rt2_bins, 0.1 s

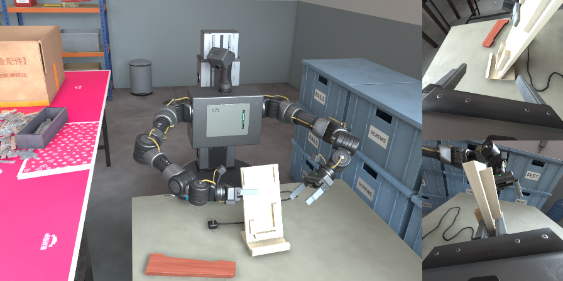R 672 -29 185, -2 99 -10, 91 6 41, 11. L 722 130 169, 29 -80 -52, -91 -6 -41, 110. Camera 1748 -424 918, -89 19 -43, 20 98 2

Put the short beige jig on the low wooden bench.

0 128 128 126 128 128 128 255 128 128 128 128 128 128 0
